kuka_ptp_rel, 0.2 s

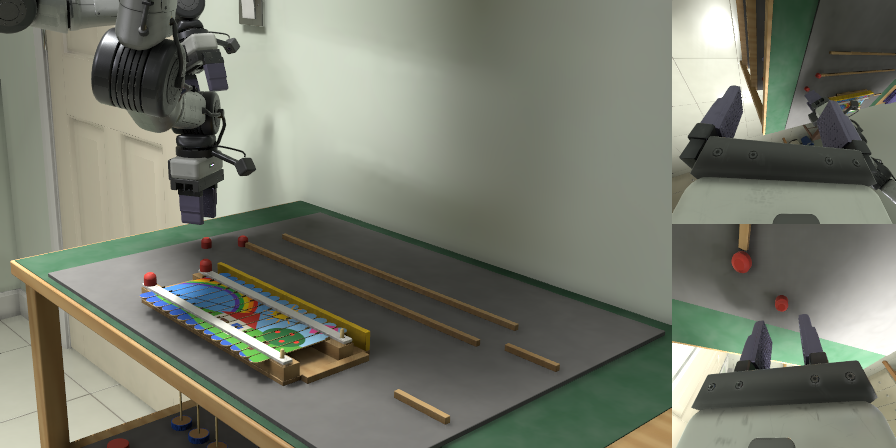R joints -11 -3 -58 80 -12 -77 104, 133 85 67, 0 -1 -100, -69 -72 1, 36. L joints -33 24 14 123 50 -85 15, 223 330 235, 10 -38 -92, 22 -89 40, 94. Torso joints 657. Base. Camera -268 -1322 492, 41 87 -29, 91 -42 1

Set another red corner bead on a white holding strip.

R: PTP_REL {A1 0.02, A2 -0.08, A3 0.04, A4 -0.58, A5 -0.05, A6 0.49, A7 0.07}
